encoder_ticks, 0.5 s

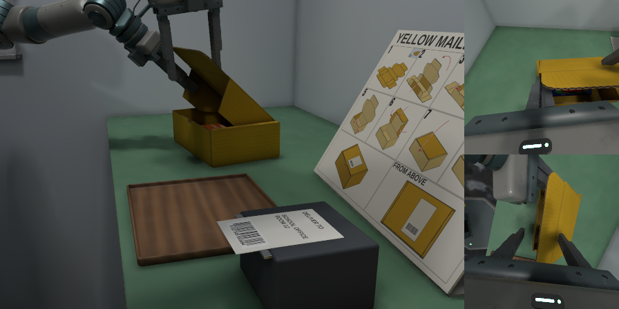R joints 92 9 -109 99 79 -65 11, 574 74 187, 15 11 -98, 98 -14 13, 87. L joints 33 43 -58 121 13 -73 64, 629 197 132, 71 -10 -70, -7 -99 7, 2. Torso joints 837. Base. Camera 118 -777 290, 52 81 -29, 84 -54 -1
3092,2149,805,3173,2949,1312,2172,87,2424,2533,1393,3425,2191,1220,2774,2,837,0,0,2048

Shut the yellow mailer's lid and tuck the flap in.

3079,2145,806,3164,2948,1318,2165,87,2423,2600,1405,3512,2217,1190,2765,24,837,0,0,2048
